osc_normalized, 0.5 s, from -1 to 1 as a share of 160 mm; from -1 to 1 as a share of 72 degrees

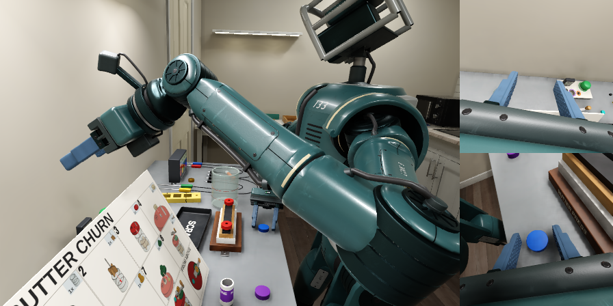R 226 -61 17, 10 77 -63, 99 -13 0, 53. L 536 357 359, 82 -7 -57, -9 -100 -1, 61. Base. Camera 273 768 499, 8 -96 -28, -99 -10 4

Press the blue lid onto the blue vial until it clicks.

[0.003, 0.000, -0.005, 0.000, 0.000, 0.000, 0.04, 0.000, 0.000, 0.000, 0.000, 0.000, 0.000, -0.10, 0.000, 0.000, 0.000]
